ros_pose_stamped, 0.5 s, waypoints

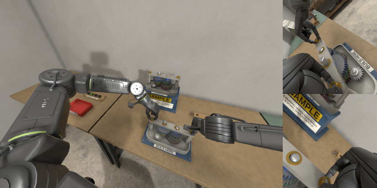R 467 -100 143, 0 1 -100, 100 4 0, 4, tips 13 27 104, 13 50 106, 6 38 53, -9 36 47, -18 35 43. L 464 108 143, 0 -1 -100, -5 100 -1, 3, tips 18 -29 104, 13 -52 105, 6 -38 52, -9 -36 47, -18 -35 43. Base. Camera 136 35 576, 72 30 -62, 39 -92 0
right_pose: {position: {x: 0.4669, y: -0.0996, z: 0.1429}, orientation: {x: -0.693, y: -0.721, z: -0.003, w: 0.001}}
right_gripper: {position: 0.0041}
right_thumb: {thumb_x: 0.0128, thumb_y: 0.0273, thumb_z: 0.1045}
right_index: {index_x: 0.0130, index_y: 0.0504, index_z: 0.1056}
right_middle: {middle_x: 0.0056, middle_y: 0.0376, middle_z: 0.0527}
right_ring: {ring_x: -0.0086, ring_y: 0.0360, ring_z: 0.0467}
right_little: {little_x: -0.0184, little_y: 0.0354, little_z: 0.0427}
left_pose: {position: {x: 0.4644, y: 0.1081, z: 0.1428}, orientation: {x: -0.023, y: 1.000, z: -0.005, w: 0.001}}
left_gripper: {position: 0.0034}
left_thumb: {thumb_x: 0.0183, thumb_y: -0.0290, thumb_z: 0.1039}
left_index: {index_x: 0.0128, index_y: -0.0520, index_z: 0.1054}
left_middle: {middle_x: 0.0057, middle_y: -0.0380, middle_z: 0.0523}
left_ring: {ring_x: -0.0086, ring_y: -0.0360, ring_z: 0.0473}
left_little: {little_x: -0.0182, little_y: -0.0352, little_z: 0.0430}
base: {forward: 0.0000, left: 0.0000, turn_left: 0.000}

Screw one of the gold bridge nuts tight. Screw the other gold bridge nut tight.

right_pose: {position: {x: 0.4658, y: -0.1006, z: 0.1435}, orientation: {x: -0.688, y: -0.726, z: -0.002, w: 0.001}}
right_gripper: {position: 0.0000}
right_thumb: {thumb_x: 0.0182, thumb_y: 0.0572, thumb_z: 0.0903}
right_index: {index_x: 0.0190, index_y: 0.0219, index_z: 0.0899}
right_middle: {middle_x: 0.0055, middle_y: 0.0376, middle_z: 0.0526}
right_ring: {ring_x: -0.0089, ring_y: 0.0353, ring_z: 0.0474}
right_little: {little_x: -0.0180, little_y: 0.0350, little_z: 0.0431}
left_pose: {position: {x: 0.4634, y: 0.1080, z: 0.1433}, orientation: {x: -0.044, y: 0.999, z: -0.004, w: 0.001}}
left_gripper: {position: 0.0000}
left_thumb: {thumb_x: 0.0120, thumb_y: -0.0514, thumb_z: 0.0940}
left_index: {index_x: 0.0178, index_y: -0.0260, index_z: 0.0929}
left_middle: {middle_x: 0.0057, middle_y: -0.0375, middle_z: 0.0526}
left_ring: {ring_x: -0.0087, ring_y: -0.0362, ring_z: 0.0471}
left_little: {little_x: -0.0176, little_y: -0.0342, little_z: 0.0431}
base: {forward: 0.0001, left: -0.0003, turn_left: 0.000}
